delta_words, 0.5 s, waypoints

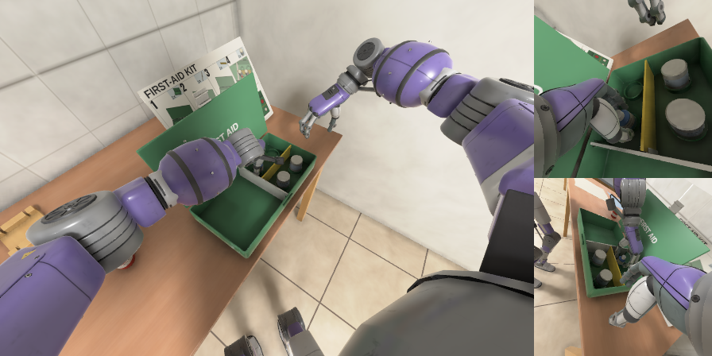R 164 424 481, 0 100 0, -97 0 -26, 67, tips 15 6 125, 24 87 126, 7 88 126, -10 40 66. L -30 513 411, -2 100 2, -9 2 -100, 39, tips 15 -19 124, 24 -74 126, 6 -73 126, -10 -41 60. Base. Head -25 55. Camera 546, 0 82 57, 100 0 0

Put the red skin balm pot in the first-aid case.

R left 8 near 8 close 1t500500500i500500500m500500500r500500500 L up 12 tipaway 0 open 1t500501500i500499500m500499500r500501506 B500500500 E501500
